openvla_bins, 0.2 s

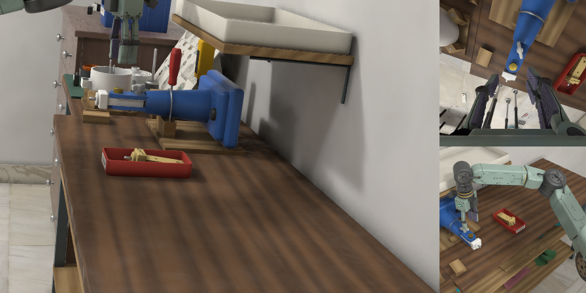R -237 -222 1671, -13 95 27, 59 29 -75, 54. Camera 471, 13 -95 -27

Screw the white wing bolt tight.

123 125 125 128 128 128 169
